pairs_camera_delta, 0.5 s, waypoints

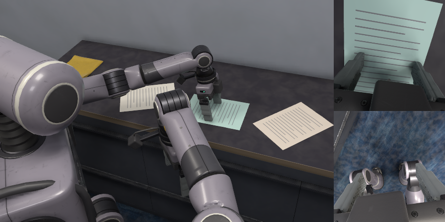R 29 151 879, 9 77 63, 34 57 -75, 94. L 160 -8 1294, 24 79 57, -40 61 -68, 90. Camera 1372, -9 -77 -63

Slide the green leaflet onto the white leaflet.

R: position x=+0 y=+0 z=+0 rotation rx=+0.0 ry=+0.0 rz=+0.0 | L: position x=-3 y=+6 z=+7 rotation rx=+0.5 ry=-0.2 rz=+0.3 grip=-6
